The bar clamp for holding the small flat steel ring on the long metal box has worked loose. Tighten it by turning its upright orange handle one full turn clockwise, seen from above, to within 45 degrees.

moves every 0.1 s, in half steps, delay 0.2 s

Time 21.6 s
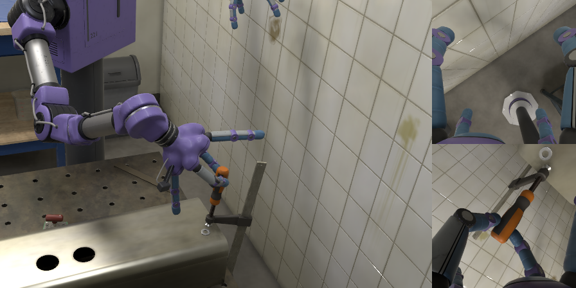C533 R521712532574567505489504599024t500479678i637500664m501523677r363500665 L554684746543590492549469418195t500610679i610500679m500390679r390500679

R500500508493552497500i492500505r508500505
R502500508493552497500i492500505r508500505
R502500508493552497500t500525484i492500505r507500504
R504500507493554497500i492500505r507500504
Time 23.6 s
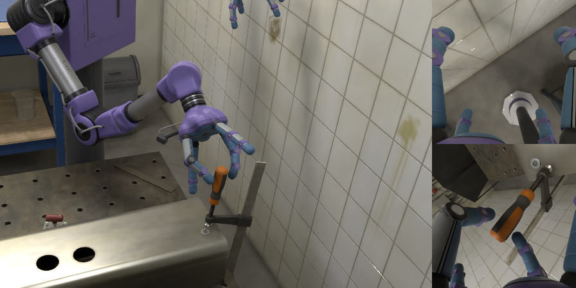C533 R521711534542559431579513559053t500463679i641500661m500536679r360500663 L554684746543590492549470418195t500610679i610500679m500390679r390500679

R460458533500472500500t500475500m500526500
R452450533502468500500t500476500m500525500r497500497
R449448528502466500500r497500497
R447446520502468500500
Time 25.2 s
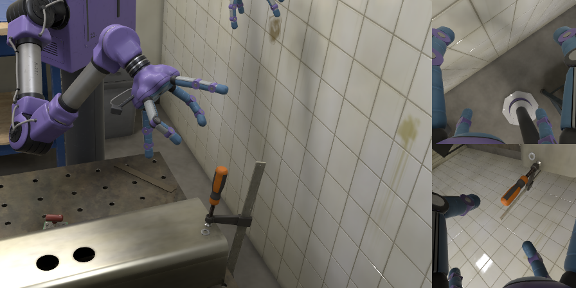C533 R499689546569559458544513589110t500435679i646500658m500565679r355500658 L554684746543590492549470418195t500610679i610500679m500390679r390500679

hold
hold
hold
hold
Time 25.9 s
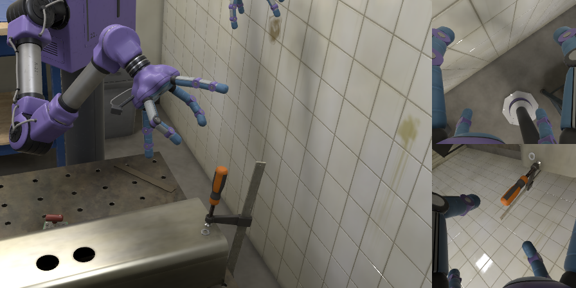C533 R499689546569559458544513589110t500435679i646500658m500565679r354500658 L554684746543590492549470418195t500610679i610500679m500390679r390500679

done
